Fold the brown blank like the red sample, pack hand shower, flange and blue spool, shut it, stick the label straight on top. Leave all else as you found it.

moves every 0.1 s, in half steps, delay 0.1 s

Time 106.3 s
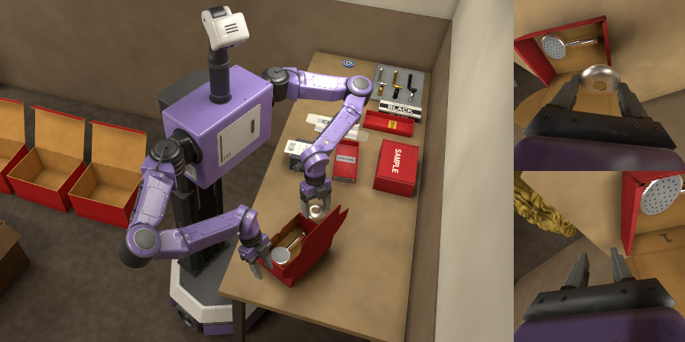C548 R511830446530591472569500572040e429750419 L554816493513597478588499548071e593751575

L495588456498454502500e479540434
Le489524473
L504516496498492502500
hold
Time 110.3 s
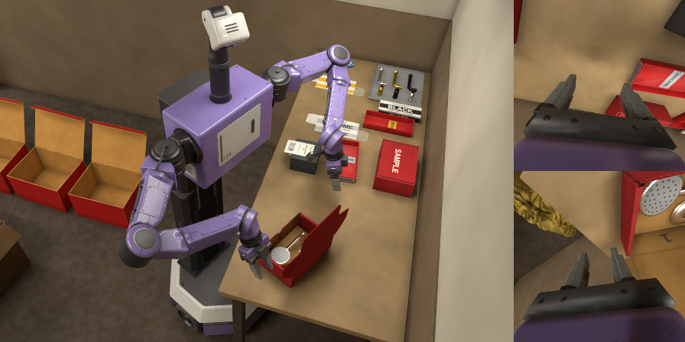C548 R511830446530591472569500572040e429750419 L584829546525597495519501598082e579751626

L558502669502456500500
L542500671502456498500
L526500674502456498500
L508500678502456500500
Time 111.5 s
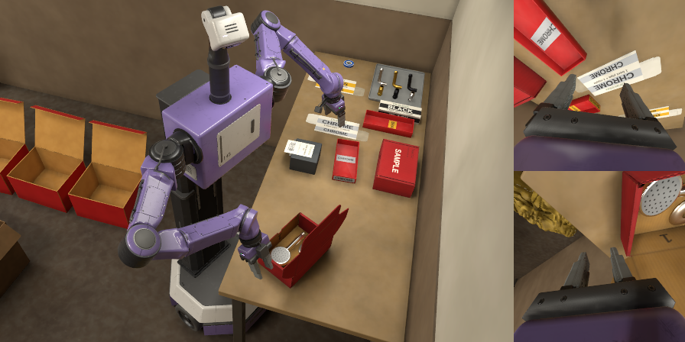C548 R511830446530591472569500572040e429750419 L591830635521597513445501583082e514733654

L486498678502458500500e543414471
L485498681500458500500e550438477
L485498681502456500500e537476490
L485498681502456500500
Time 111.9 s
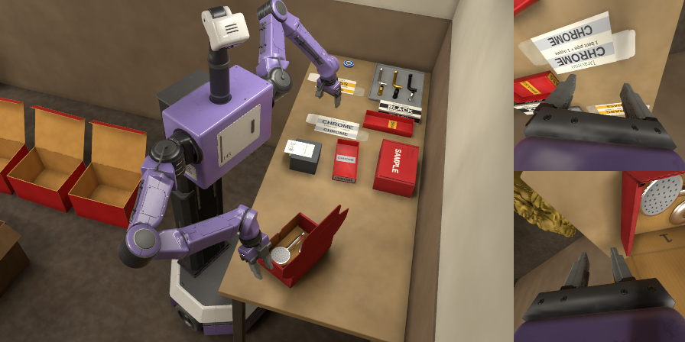C548 R511830446530591472569500572040e428750419 L588829665517597518426500567082e519717649

L482500679502456500500
L482500677500458500500
L481502667500460500500e510568523
L488502616500472500500
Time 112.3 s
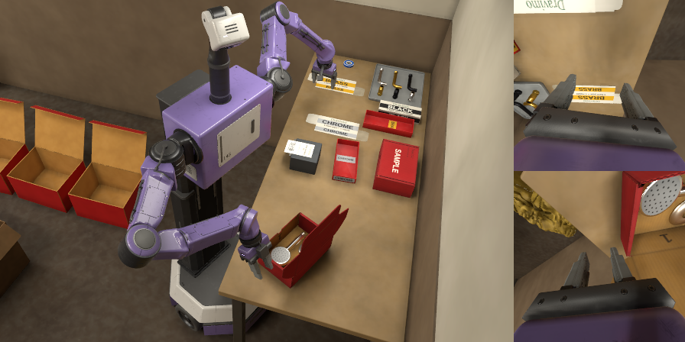C548 R511830446530591472569500572040e428750419 L586829696512597523411500546082e522721651

L492502559
hold
hold
L500500496
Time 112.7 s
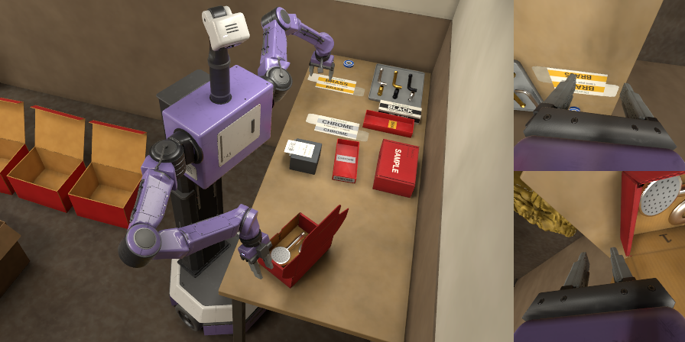C548 R511830446530591472569500572040e428750419 L584829707510597524407500537082e523728653

hold
hold
L502504500
hold
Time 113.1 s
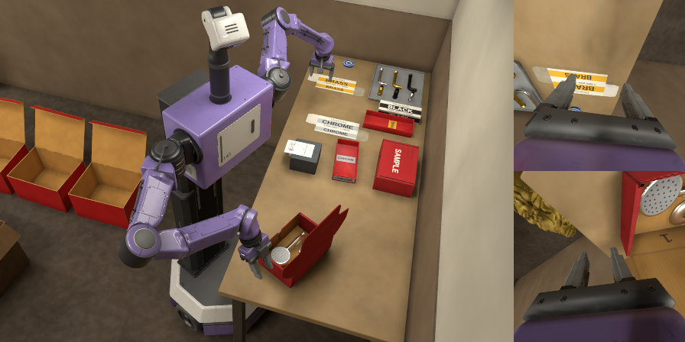C548 R511830446530591472569500572040e428750419 L584829707509597524407500538082e524728653

hold
hold
hold
B499500498
B497500493
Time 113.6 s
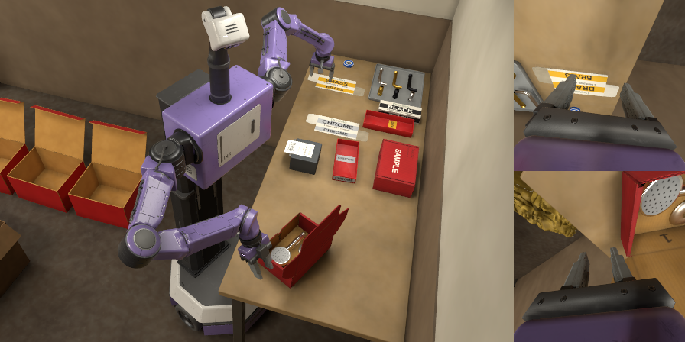C548 R511830446530591472569500572040e428750419 L585830707509597524407500538082e524729653

B494500485
B491500476
L500500500 B488500468
B485501460
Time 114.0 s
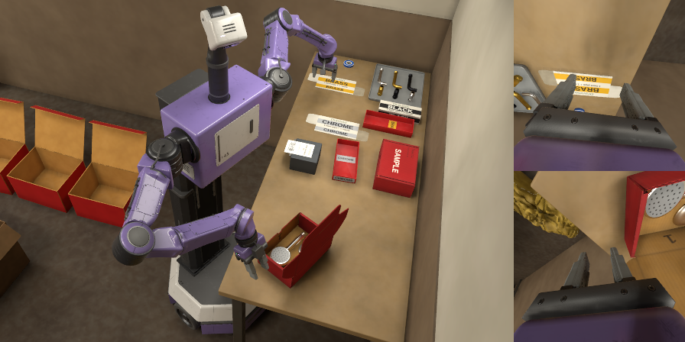C548 R506830446528591471571500570040e423750422 L589830704510597523409500541082e526729652

R498500500 L502500498 B482501452
B480501445
R496500500 B477501440
B475502434
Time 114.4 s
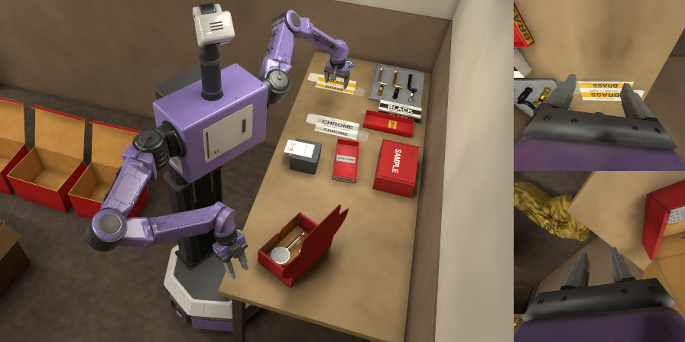C548 R488830446525591468580500560040e402750433 L603830692513597522415500552082e534729648

L500500500 B472502428
B471502423
B469502421
B468503416
